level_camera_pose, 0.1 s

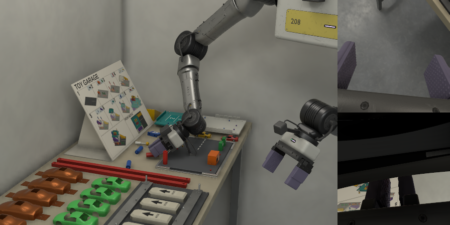R -39 695 1676, -81 57 -15, 18 0 -98, 14. L 292 543 1170, -53 82 -21, -36 0 93, 94. Base. Camera 724, 1 31 95, 100 -2 0
R490674669419557485518500402014 L573636542447582479464500593094 B500500500

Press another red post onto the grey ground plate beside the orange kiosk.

R490668669419557485518500402000 L573636543
